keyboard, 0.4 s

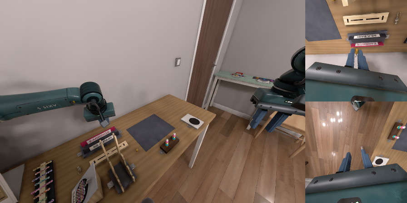R 360 242 246, 0 100 1, -92 0 38, 31. L -232 349 376, -12 94 33, -93 0 -36, 11. Base. Camera 542, 0 52 86, 100 0 0

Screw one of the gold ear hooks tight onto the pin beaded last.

L> d96 f1 s2 e10 x3
